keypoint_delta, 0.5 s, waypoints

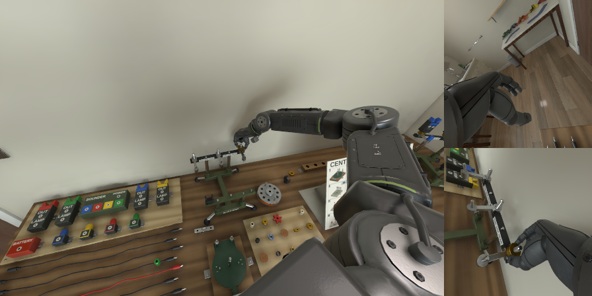R 89 521 564, 3 100 0, -81 2 59, 12, tips 12 22 104, 14 57 105, 6 37 59, -8 33 53, -17 33 48. L -800 432 -71, 0 100 -1, 82 0 57, 44, tips 12 -11 105, 20 -67 105, 6 -68 105, -8 -34 55, -18 -33 50. Base. Head -30 43. Camera 1541, 0 68 73, 100 0 0

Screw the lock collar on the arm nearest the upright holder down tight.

R501499500468501499522499501t503515495i502481494m500500496r500500496l500500496 L502500501501500503493499499t500500500i500500500m500500500r500500500l500500500 B499500499 E500500
